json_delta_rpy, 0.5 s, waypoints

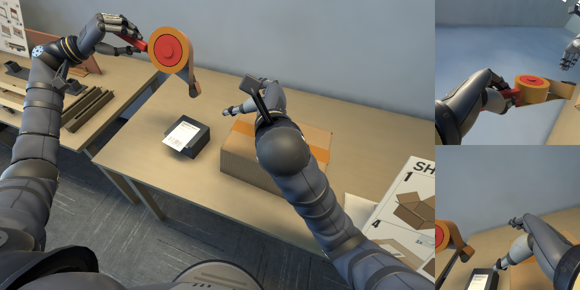R 504 29 288, 57 62 -53, 80 -56 21, 96, tips 15 -12 123, 21 105 125, 4 107 125, -13 107 121, -28 101 104. L 602 335 341, 52 -78 -36, -2 41 -91, 14, tips 23 -32 124, 18 -64 126, 3 -59 126, -12 -54 120, -25 -56 109. Base. Head 12 53. Camera 124 17 594, 59 12 -80, 20 -98 0

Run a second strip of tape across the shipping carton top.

{"right": {"position": {"x": -0.6, "y": -1.2, "z": -0.2}, "rotation": {"roll": 0.1, "pitch": -0.2, "yaw": -0.1}, "thumb": {"thumb_x": -0.7, "thumb_y": -0.4, "thumb_z": 0.3}, "index": {"index_x": 0.1, "index_y": 0.9, "index_z": -0.6}, "ring": {"ring_x": -0.6, "ring_y": -0.3, "ring_z": 0.8}, "little": {"little_x": -0.9, "little_y": 3.1, "little_z": -2.1}}, "left": {"position": {"x": -6.5, "y": 102.3, "z": 54.7}, "rotation": {"roll": 18.9, "pitch": 5.1, "yaw": 4.9}, "grip": 0.00, "thumb": {"thumb_x": -6.6, "thumb_y": -35.8, "thumb_z": -16.9}, "index": {"index_x": 1.0, "index_y": 26.0, "index_z": -10.9}, "middle": {"middle_x": 0.7, "middle_y": 5.9, "middle_z": -2.6}, "ring": {"ring_x": 1.0, "ring_y": 4.8, "ring_z": -1.9}, "little": {"little_x": -1.0, "little_y": 0.0, "little_z": 0.0}}}
